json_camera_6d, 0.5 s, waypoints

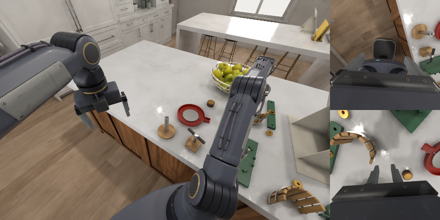R 464 -64 783, 0 68 73, -99 12 -11, 32. L -186 28 442, 0 68 73, 90 -32 30, 110. Base. Head -26 47. Camera 682, 0 -68 -73
{"right": {"position": [0.464, -0.064, 0.783], "rotation": [0.163, 0.725, -0.669, -0.987, 0.118, -0.111], "gripper": 0.032}, "left": {"position": [-0.186, 0.028, 0.442], "rotation": [-0.436, -0.658, 0.613, 0.900, -0.319, 0.297], "gripper": 0.110}, "base": [0.000, 0.000, 0.000], "head": [-0.451, 0.821]}

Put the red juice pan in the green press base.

{"right": {"position": [0.508, -0.045, 0.765], "rotation": [0.151, 0.725, -0.672, -0.989, 0.110, -0.104], "gripper": 0.032}, "left": {"position": [-0.186, 0.028, 0.442], "rotation": [-0.436, -0.659, 0.613, 0.900, -0.320, 0.297], "gripper": 0.110}, "base": [0.000, 0.000, 0.000], "head": [-0.451, 0.821]}
